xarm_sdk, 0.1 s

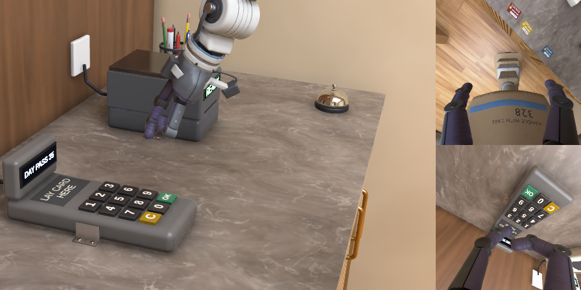R 321 -666 154, 34 -36 -87, 30 92 -26, 0, tips 0 0 147, 0 11 108. L 284 -13 474, 0 0 -100, 0 -100 0, 126, tips 0 75 146, 0 -74 147. Camera 759 308 587, -46 -80 -39, -88 48 6
right.set_servo_cartesian([320.7, -665.5, 154.5, -163.5, 24.8, 168.9])
right.set_gripper_position(0)
right.move_thumb(0.0, -0.2, 146.5)
right.move_index(0.0, 11.3, 108.5)
left.set_servo_cartesian([284.1, -13.0, 473.7, -179.9, 0.1, 0.0])
left.set_gripper_position(850)
left.move_thumb(0.0, 74.6, 146.0)
left.move_index(0.0, -74.1, 146.5)

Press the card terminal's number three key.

right.set_servo_cartesian([348.5, -685.1, 130.5, -163.2, 25.1, 169.0])
right.move_index(0.0, 11.6, 108.7)
left.set_servo_cartesian([284.3, -13.3, 473.6, -179.9, 0.2, 0.0])
